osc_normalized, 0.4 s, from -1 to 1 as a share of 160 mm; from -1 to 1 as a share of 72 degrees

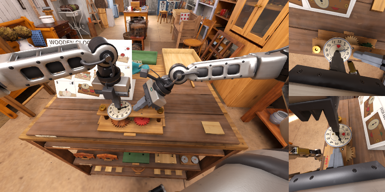R 390 -112 112, 16 68 -71, 98 -21 2, 0. L 416 -45 137, 2 -1 -100, -49 -87 0, 0. Base. Head -23 45. Camera 115 -32 465, 65 -27 -71, -39 -92 0

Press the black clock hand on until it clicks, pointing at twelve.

[-0.005, -0.002, -0.003, 0.001, 0.014, 0.000, 1.00, -0.046, 0.068, 0.030, -0.033, -0.062, -0.028, 1.00, 0.000, 0.000, 0.000, 0.000, 0.000]
